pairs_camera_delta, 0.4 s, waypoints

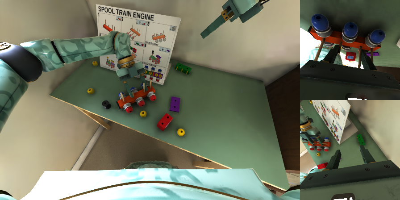R 207 -241 343, -36 14 92, 70 -61 37, 58. L -54 -40 472, 32 86 39, 86 -43 26, 66. Base. Camera 447, 0 -51 -86

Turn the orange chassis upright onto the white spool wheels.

R: position x=+0 y=+0 z=+0 | L: position x=+0 y=+2 z=+2 rotation rx=-0.9 ry=-0.2 rz=-0.9 grip=-10 | base forward=+0 left=+0 turn_left=+0.0
